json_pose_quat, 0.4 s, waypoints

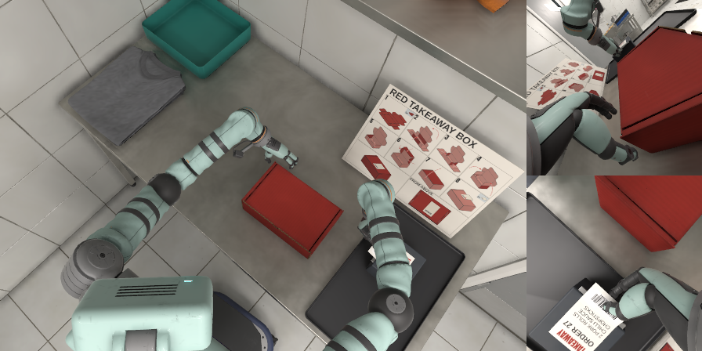R 565 -255 89, -18 -80 -57, 6 57 -82, 0, tips 13 35 104, 17 45 105, 4 45 105. L 615 117 84, 3 -14 -99, -29 95 -14, 60, tips 13 -2 104, 17 -75 105, 3 -76 105. Base. Camera 154 -128 1185, 33 22 -92, 57 -82 1
{"right": {"position": [0.565, -0.255, 0.089], "rotation": [0.067, -0.069, -0.882, 0.461], "gripper": 0.000, "thumb": [0.013, 0.035, 0.104], "index": [0.017, 0.045, 0.105], "middle": [0.004, 0.045, 0.105]}, "left": {"position": [0.615, 0.117, 0.084], "rotation": [0.006, -0.148, 0.986, -0.072], "gripper": 0.060, "thumb": [0.013, -0.002, 0.104], "index": [0.017, -0.075, 0.105], "middle": [0.003, -0.076, 0.105]}, "base": [0.000, 0.000, 0.000]}

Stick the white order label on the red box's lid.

{"right": {"position": [0.565, -0.251, 0.139], "rotation": [0.061, -0.057, -0.884, 0.460], "thumb": [0.013, 0.041, 0.102], "index": [0.017, 0.041, 0.103], "middle": [0.004, 0.043, 0.104]}, "left": {"position": [0.602, 0.098, 0.109], "rotation": [-0.058, -0.248, 0.962, -0.099], "gripper": 0.044, "thumb": [0.013, -0.011, 0.104], "index": [0.017, -0.065, 0.105], "middle": [0.003, -0.068, 0.105]}}
